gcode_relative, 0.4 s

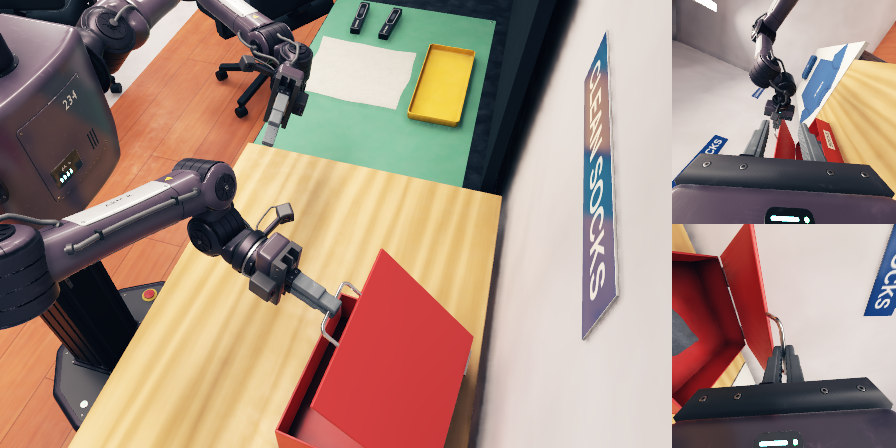R 639 -150 289, 94 -27 -19, 19 -2 98, 6. L 438 150 319, 14 -99 0, -31 -4 -95, 40. Base. Camera 756 -528 961, -18 61 -77, 96 28 0

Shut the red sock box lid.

T1 G91 G1 X-24.4 Y2.9 Z-30.9 A0.1 B1.3 C-0.4 S0.0
T2 G91 G1 X0.2 Y0.7 Z-0.2
M100 (base) 0.0 0.2 0.0
